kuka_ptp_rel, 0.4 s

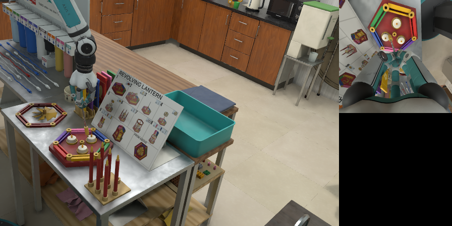R joints 28 34 118 4 29 -136, 455 -202 1027, -1 5 -100, -25 97 5, 1, tips 0 -7 147, 9 -3 147, 3 9 150, -5 7 147, -7 -2 145. Torso joints 883. Base. Camera -258 -1159 1715, 70 51 -50, 65 -75 14

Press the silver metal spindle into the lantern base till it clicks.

PTP_REL {A1 0.43, A2 1.29, A3 -1.74, A4 1.01, A5 2.45, A6 -1.22}
GRIP(17.1)
SET_thumb({thumb_x 0.0, thumb_y 1.7, thumb_z -1.7})
SET_index({index_x -1.8, index_y 1.1, index_z -1.9})
SET_middle({middle_x -0.8, middle_y -1.1, middle_z -3.0})
SET_ring({ring_x 1.1, ring_y -0.9, ring_z -1.0})
SET_little({little_x 1.8, little_y -0.1, little_z -1.9})
